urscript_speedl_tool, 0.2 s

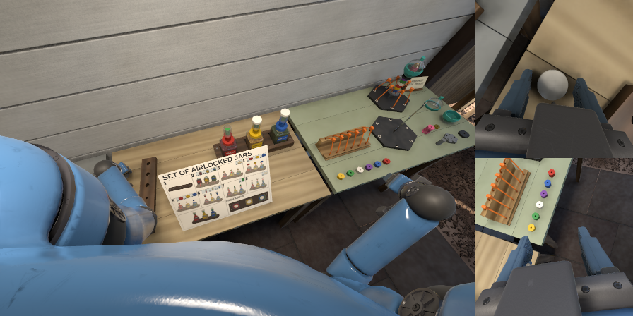R 515 571 235, 46 74 48, 71 1 -70, 68. L -570 868 415, -28 90 33, 77 0 64, 62. Base. Camera 887, 0 86 51, 100 0 0

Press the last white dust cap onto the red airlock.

speedl(in_tool([0.000, 0.000, 0.000, 0.00, 0.00, 0.00]), a=5) # right
rq_move(70) # right
speedl(in_tool([0.000, 0.000, 0.000, 0.00, 0.00, 0.00]), a=5) # left
rq_move(169) # left
set_base([0.000, 0.000, 0.00])
